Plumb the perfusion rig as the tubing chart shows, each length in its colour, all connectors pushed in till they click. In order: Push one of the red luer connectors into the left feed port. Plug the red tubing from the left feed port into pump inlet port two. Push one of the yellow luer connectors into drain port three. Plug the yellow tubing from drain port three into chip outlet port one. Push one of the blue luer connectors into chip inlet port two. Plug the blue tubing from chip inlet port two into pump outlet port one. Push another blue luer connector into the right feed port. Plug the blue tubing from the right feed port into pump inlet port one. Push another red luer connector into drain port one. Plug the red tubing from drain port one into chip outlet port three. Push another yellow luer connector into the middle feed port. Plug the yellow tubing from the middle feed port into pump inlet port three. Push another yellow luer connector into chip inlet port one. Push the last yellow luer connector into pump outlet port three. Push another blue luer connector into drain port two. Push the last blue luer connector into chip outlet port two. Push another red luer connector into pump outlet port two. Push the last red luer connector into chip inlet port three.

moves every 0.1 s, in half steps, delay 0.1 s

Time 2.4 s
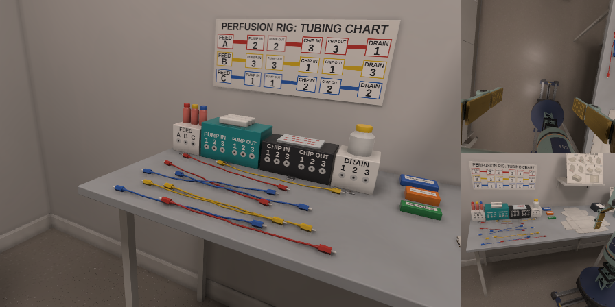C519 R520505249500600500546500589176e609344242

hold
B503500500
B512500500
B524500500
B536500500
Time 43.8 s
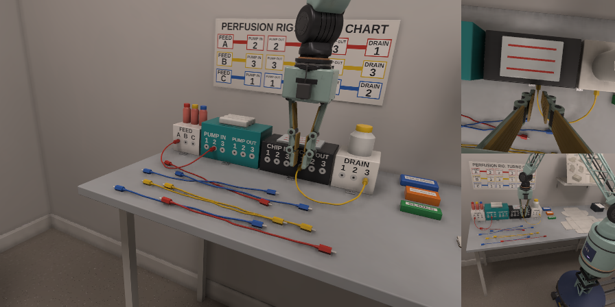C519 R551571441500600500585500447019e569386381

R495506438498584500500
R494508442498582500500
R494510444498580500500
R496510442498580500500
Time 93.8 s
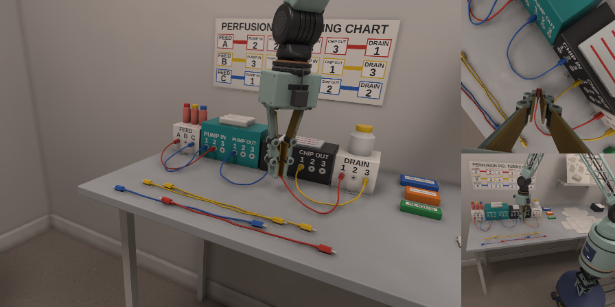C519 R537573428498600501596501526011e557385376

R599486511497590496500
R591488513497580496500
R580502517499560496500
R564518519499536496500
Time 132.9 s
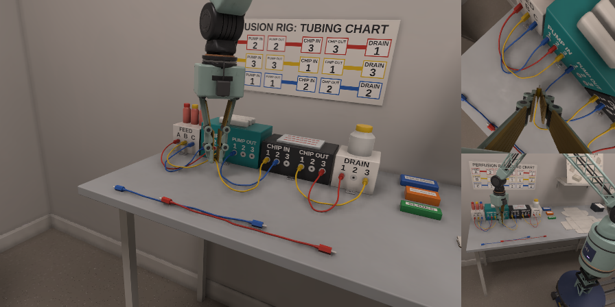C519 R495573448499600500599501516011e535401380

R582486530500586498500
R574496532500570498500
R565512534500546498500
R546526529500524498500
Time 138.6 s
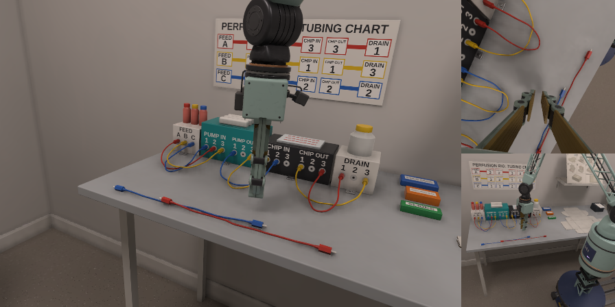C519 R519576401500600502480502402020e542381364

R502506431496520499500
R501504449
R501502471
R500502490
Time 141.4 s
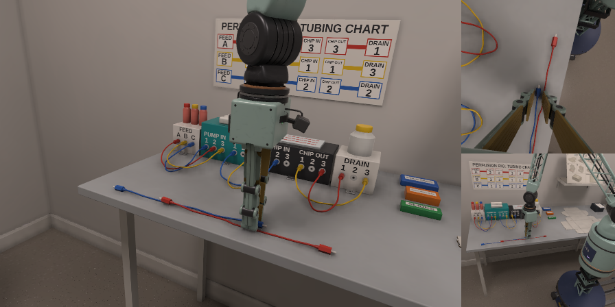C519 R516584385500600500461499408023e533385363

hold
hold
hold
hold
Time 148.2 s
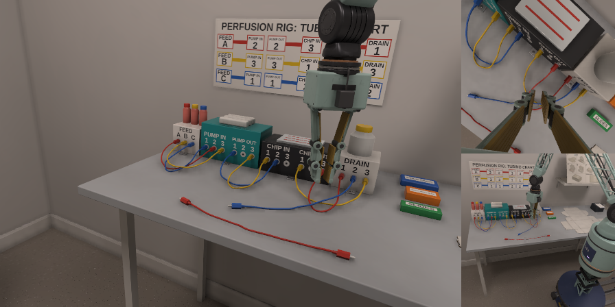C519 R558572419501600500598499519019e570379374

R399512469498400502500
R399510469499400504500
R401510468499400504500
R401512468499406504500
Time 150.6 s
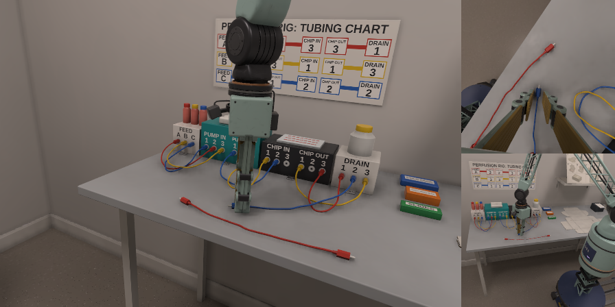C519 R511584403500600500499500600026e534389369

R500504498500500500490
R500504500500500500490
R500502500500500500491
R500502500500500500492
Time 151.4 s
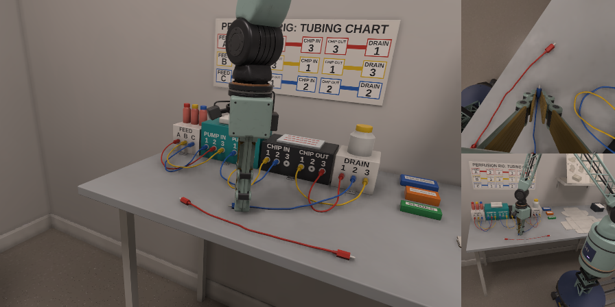C519 R511585403500600500499500600012e534390369

hold
R505492503500502500500
R514476510500504500500
R530462521500520500500
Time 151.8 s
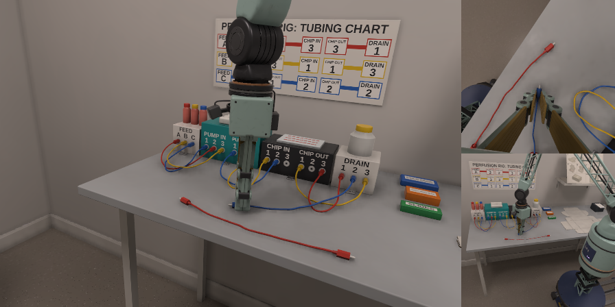C519 R512584404500600500500500600011e535389369

R549462534500544500500
R560470542498568500500
R563480546498584500500
R562486544500592498500
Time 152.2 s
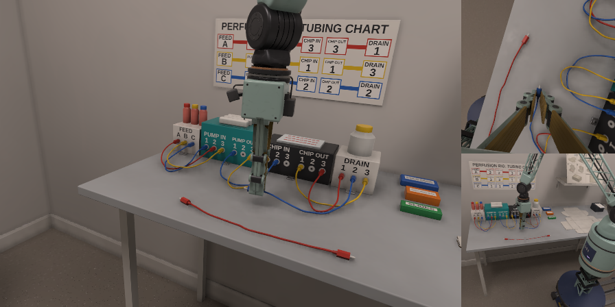C519 R522577411499600499536501593011e544384369

R562488544501594496500
R562486544501594496500
R562486544502594498500
R562488544502594498500
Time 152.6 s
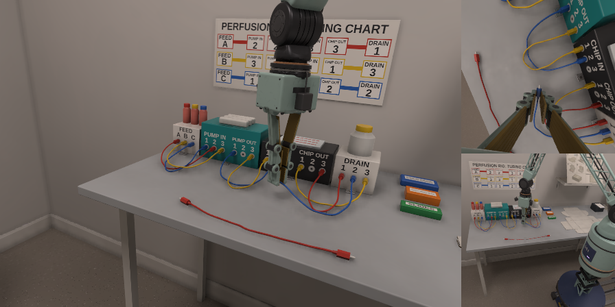C519 R535574420499600499587501550011e554383373

R562488544502596498500
R562488544500592498500
R562486542500588498500
R558496543502572498500
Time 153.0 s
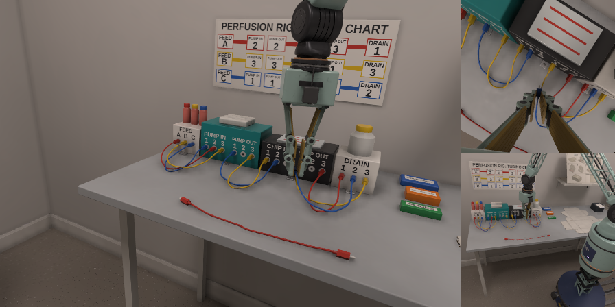C519 R547571429499600499599501485011e564382377

R550512542502548498500
R536528534502526498500
R521532525
R508524513
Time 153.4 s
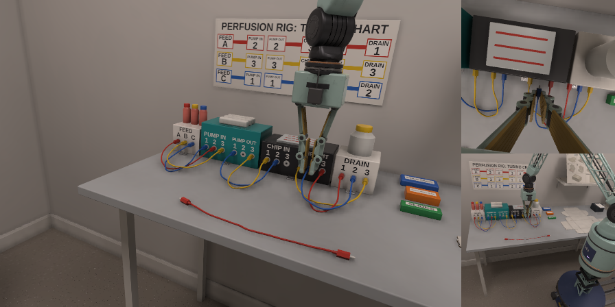C519 R557574437499600499589500455011e572385382

hold
R500502500502500500500
hold
hold
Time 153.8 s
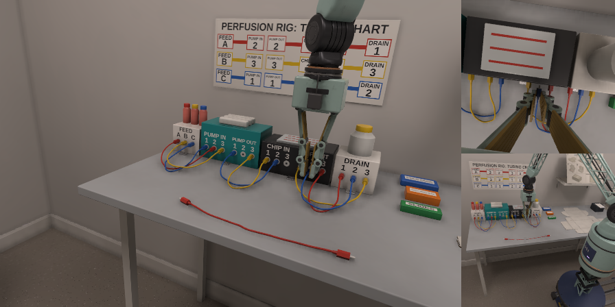C519 R557576438500600500589500455011e572388384

hold
R503500506
R506500511
R508500513
R506500511
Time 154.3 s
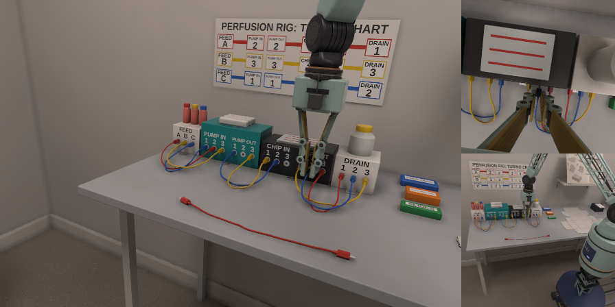C519 R558576439500600500589500455011e572388384

R506500511
R504500511502500498500
R506502513
R504502513504500497500
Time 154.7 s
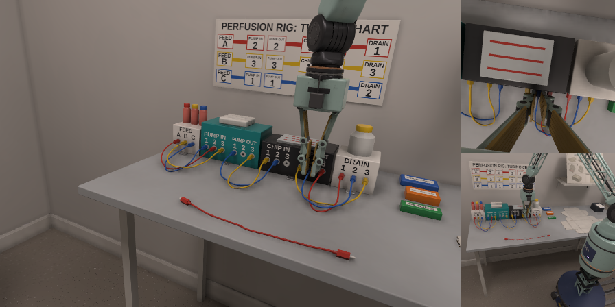C519 R559576441500600500589500455011e573389385

hold
R504502511
hold
hold
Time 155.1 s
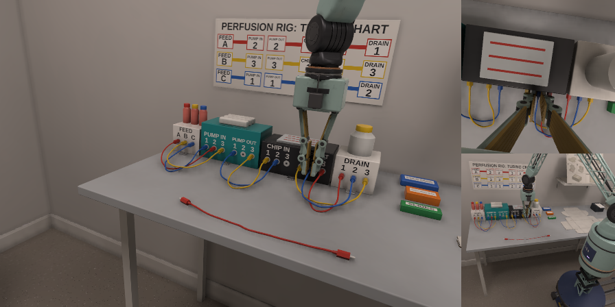C519 R559576441501600500589499455011e572389385

R507502515504500499500
R510502521
R513502526
R510502525506500497500
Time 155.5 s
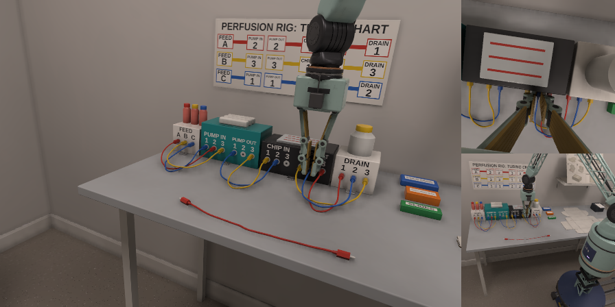C519 R560576442500600501589500455011e573389386

R510502523
R508502521508500497500
R505500515502500502500
R501500508500500502500
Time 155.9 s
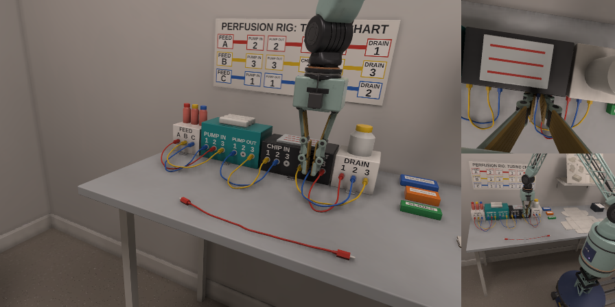C519 R560576443501600500589499455011e573389386

R500500502
R500500498500500498500
hold
R500500498
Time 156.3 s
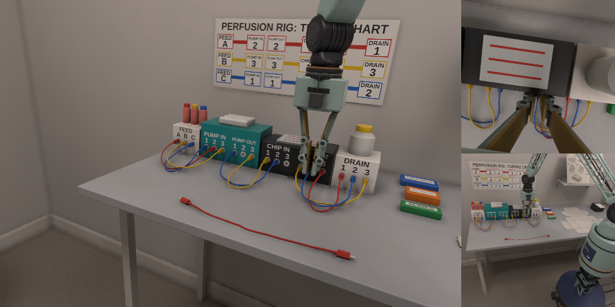C519 R560576443501600500589499455011e573389386

hold
hold
R499498496498500502510
R499498496499500504508
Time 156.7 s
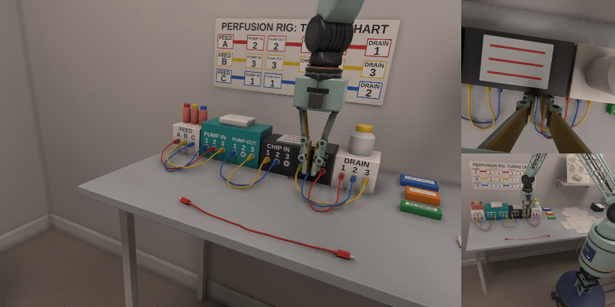C519 R560576443501600500589499455011e573389386

hold
R500500500500500500500
R497492496
R492474489
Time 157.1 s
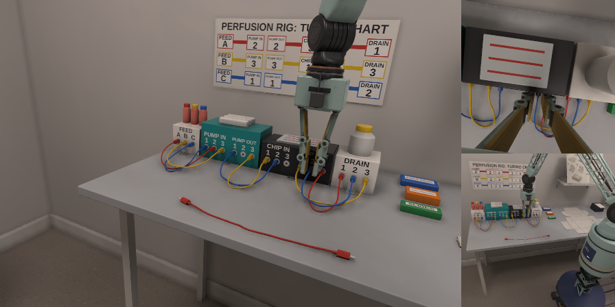C519 R560576442500600500589500455020e574389386

R470464477500494500500
R437474464500484500500
R405492455500468498500
R388506452500448498500
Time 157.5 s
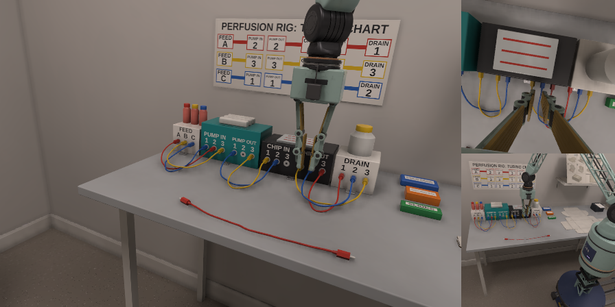C519 R555571439499600500590501457019e570384380

R382510449498434500500
R380512450498428502500
R380512450498428502500
R380512450498428502500
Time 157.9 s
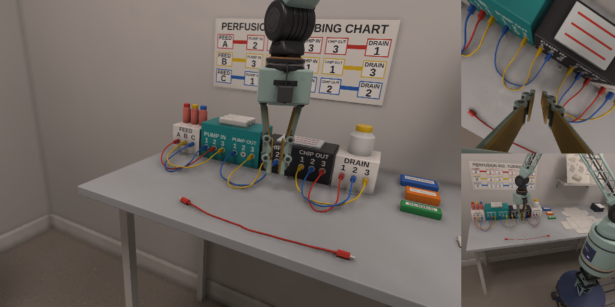C519 R530572428501600500600499501019e553385374

R380512452498428502500
R380512452499426504500
R384512453499432504500
R393512456499442504500
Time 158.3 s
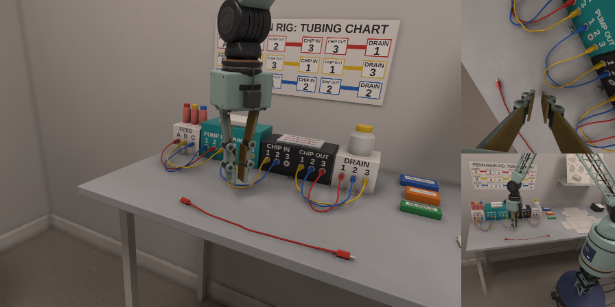C519 R505575417502600501586498551019e536388368

R406510461499458504500
R419508467499474504500
R437506474499486504500
R452504482
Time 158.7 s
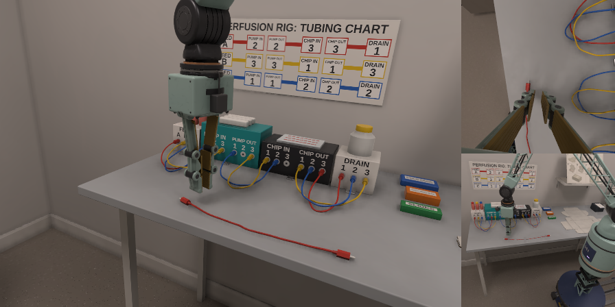C519 R485577409502600501565498576019e523391362

R472502491
R489502496498500502500
hold
hold
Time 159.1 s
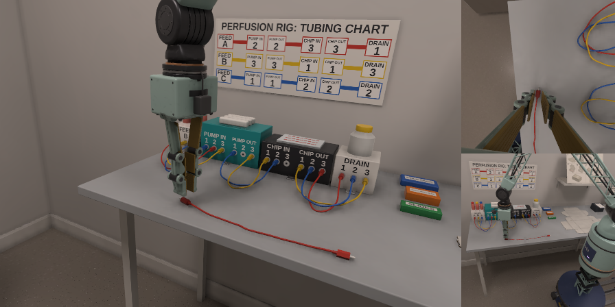C519 R478577406501600501563499578019e519392360

hold
hold
R509516492500506500507
R516532487500510500500
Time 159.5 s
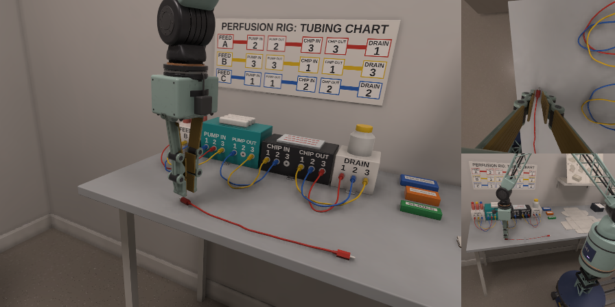C519 R478577406500600500563500578020e519392360

R512540490
R506532497
R500518500
hold
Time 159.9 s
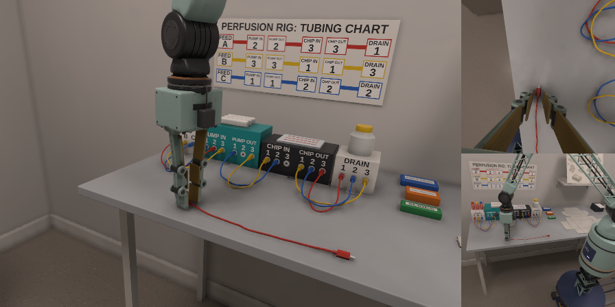C519 R480583404500600500566500575027e518396362

hold
R500504500500500500490
R500504500500500500490
R500504500500500500490
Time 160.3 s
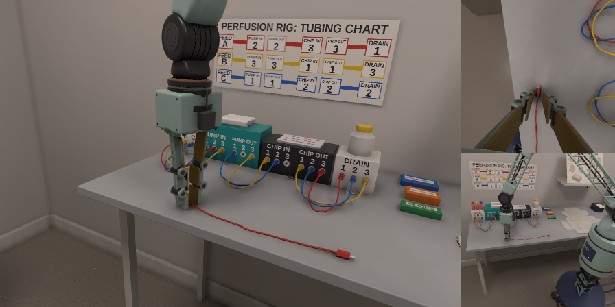C519 R480584404500600500566500575027e517396363

R500504500500500500490
R500502500500500500484
hold
hold
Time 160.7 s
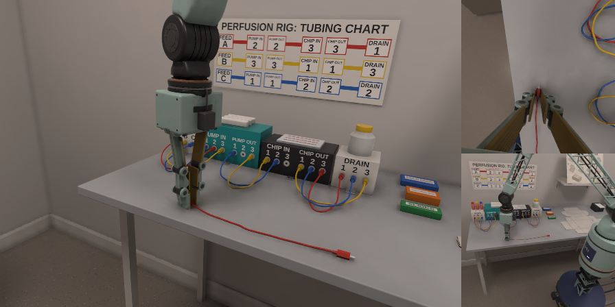C519 R480585404500600500566500575013e517396363

hold
hold
hold
R502498502
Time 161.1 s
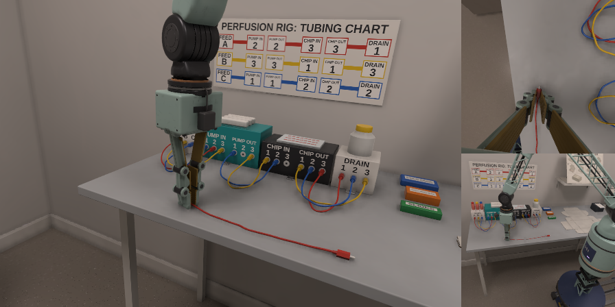C519 R480585404500600500566500575011e517396363

R508482513500502500500
R515466530500508500500
R528458558500528500500
R541462586500552500500
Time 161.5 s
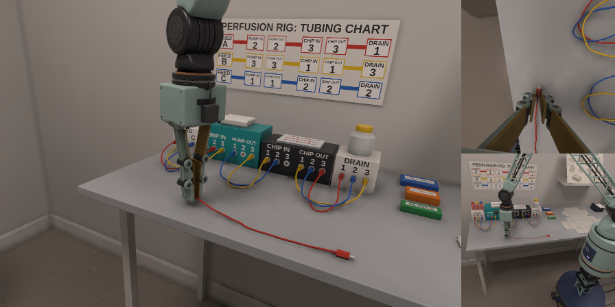C519 R483580408500600500570500572011e520394363

R555472608498576500500
R561478619500590500500
R562482623502598498500
R562480623504598497500
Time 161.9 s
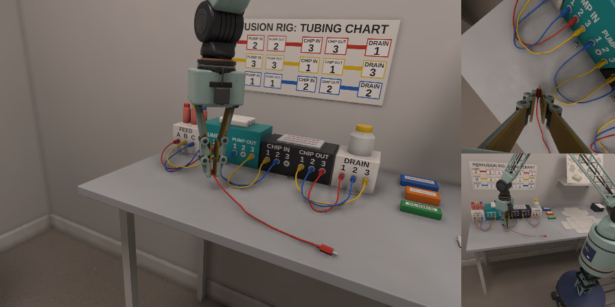C519 R494574431499600498597501524011e531394372

R558480616504590497500
R553486605504576499500
R544500588506554499500
R535516571506532497500
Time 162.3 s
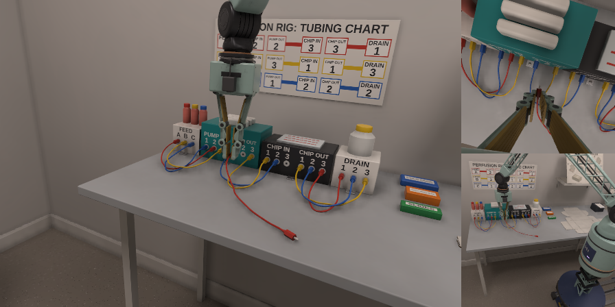C519 R505571454499600498593500464011e542399383

R522530547504514497500
R513532526504504499500
R506522509
hold
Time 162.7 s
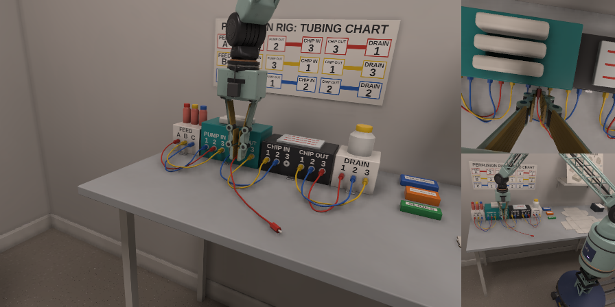C519 R510576462500600499589500455011e545406389

hold
hold
hold
hold
R503500506
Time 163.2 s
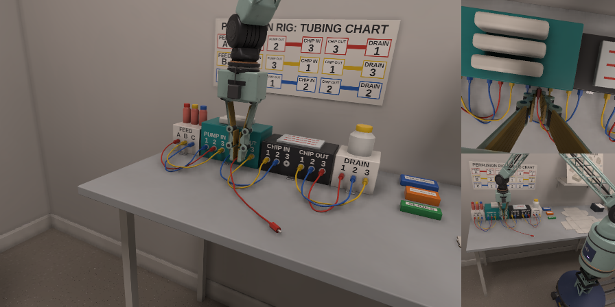C519 R510576462500600500589500455011e544406389

R506500511
R506500513
R504500513
R504500511
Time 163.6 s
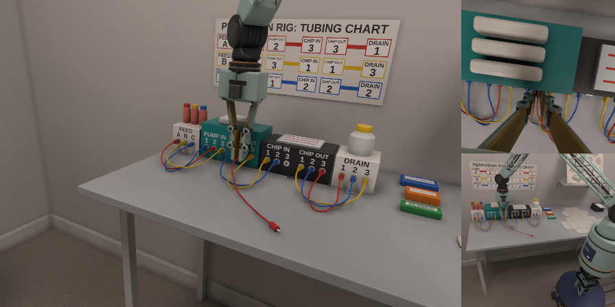C519 R511576464500600500589500455011e545407390

R504500511502500498500
R506502511504500497500
R506502513
hold
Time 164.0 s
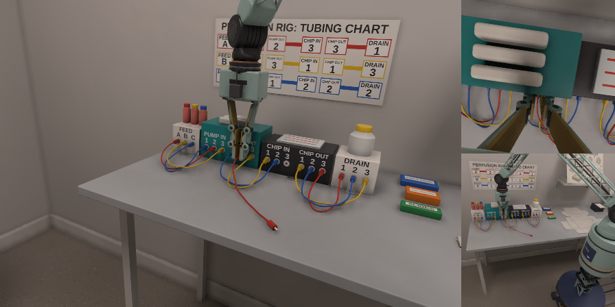C519 R511576466501600500589499455011e545407391

hold
hold
R507502515504500499500
R510502521
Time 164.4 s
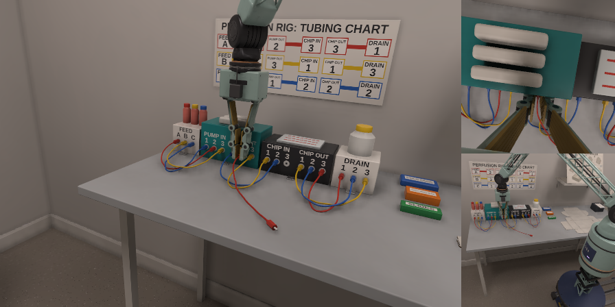C519 R511576466501600500589500455011e545407391

R510502525506500499500
R510502525506500497500
hold
hold
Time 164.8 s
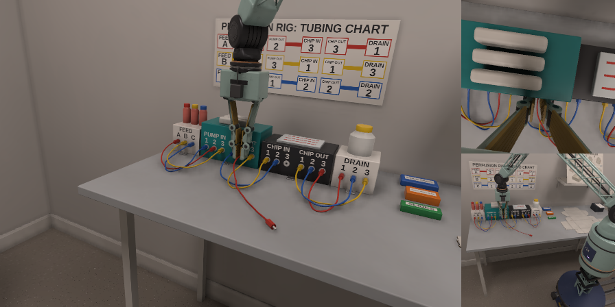C519 R512576467501600500589499455011e546408391

R504500513504500501500
R501500506502500502500
R500500502500500500500
R500500498
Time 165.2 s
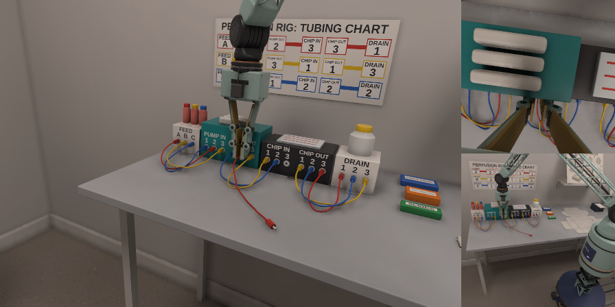C519 R512576467500600500589500455011e546408391

R500500498500500500500
hold
hold
hold
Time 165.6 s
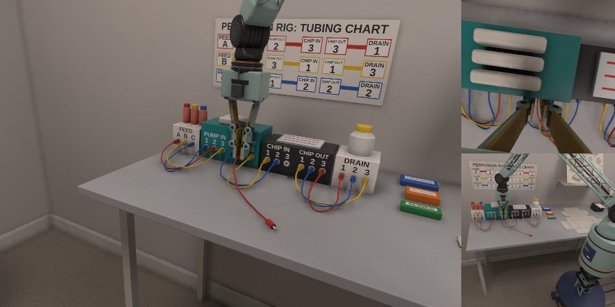C519 R512576467499600500589501455011e546408391

hold
R500500498498500500510
R500500498498500500508
hold
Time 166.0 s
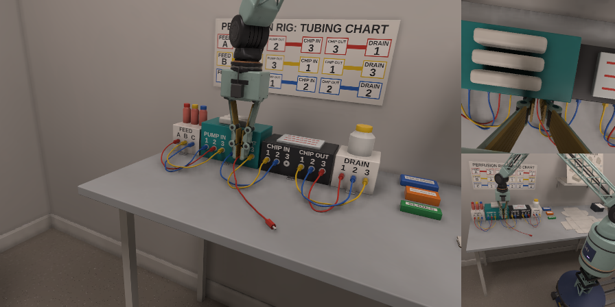C519 R512576467500600500589500455011e546408391

hold
hold
hold
R497490494
R494472487
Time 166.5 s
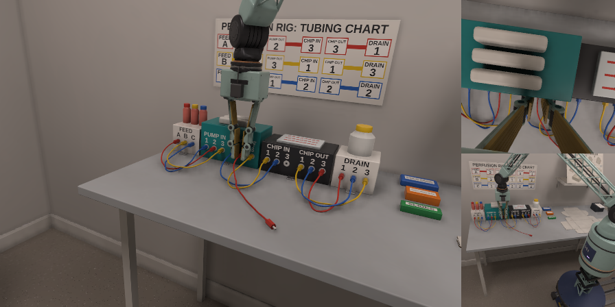C519 R512576467500600499589500455019e546408391

R497462460500510500500
R506474426500526500500
R516492402500546500500
R519502399500566498500
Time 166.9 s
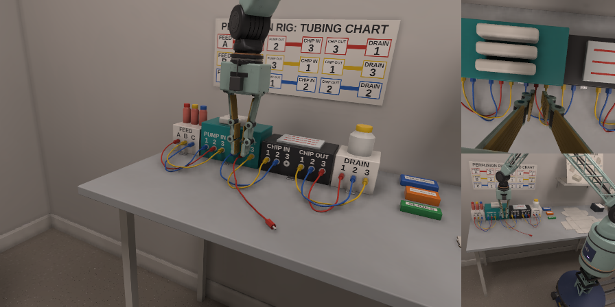C519 R511571459499600500585500447020e546400386

R520506403498578498500
R518510406496580499500
R520510405496580501500
R520510405496582501500
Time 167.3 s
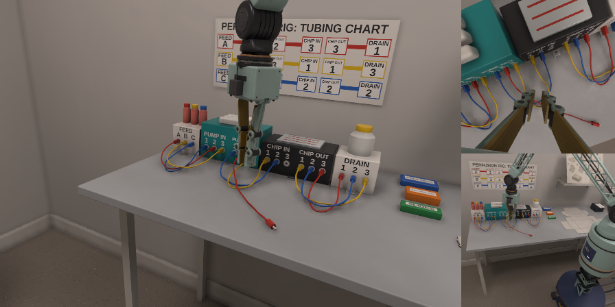C519 R515572438499600501548501412019e546390377

R520510405496582499500
R519510408496580499500
R519510408496580499500
R520510405496580499500
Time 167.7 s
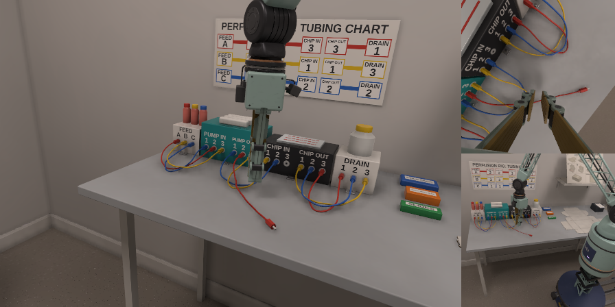C519 R520574419499600502492501400019e546384370

R520510405496576499500
R520508405496570499500
R517508412496552499500
R515508422498534498500
